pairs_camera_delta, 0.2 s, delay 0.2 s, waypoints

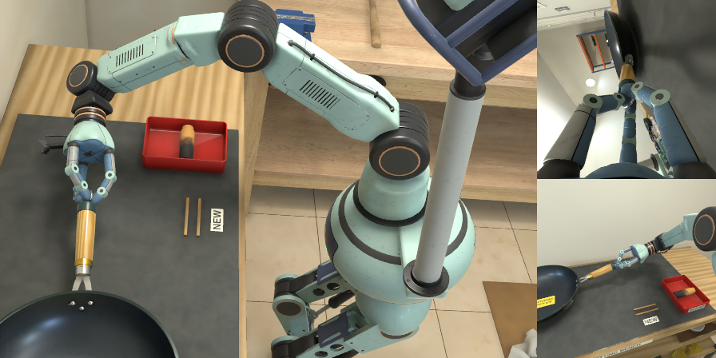R -331 32 1263, 8 88 -47, 52 36 77, 0, tips 0 0 142, 10 -6 143, -6 11 146. Base. Camera 1102, 13 -69 -72

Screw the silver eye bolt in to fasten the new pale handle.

position x=+0 y=+0 z=+0 rotation rx=+0.7 ry=+5.2 rz=-2.5 grip=+16 thumb thumb_x=+0 thumb_y=+11 thumb_z=-8 index index_x=-26 index_y=-3 index_z=-16 middle middle_x=+22 middle_y=-20 middle_z=-20 | base forward=+0 left=+0 turn_left=+0.0
